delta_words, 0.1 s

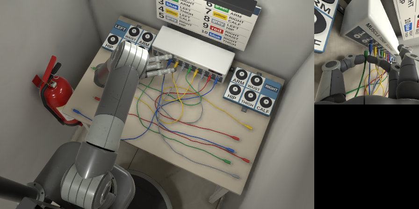R -35 1413 738, 79 47 40, 59 -76 -28, 4, tips 0 -17 158, 30 95 177, 0 10 161, -30 95 176. Base. Camera 1470, -3 93 36, 100 3 0

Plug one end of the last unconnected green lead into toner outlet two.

R right 3 down 8 away 7 tipaway 0 close 4t500515490m500475482r500500500 B500500500
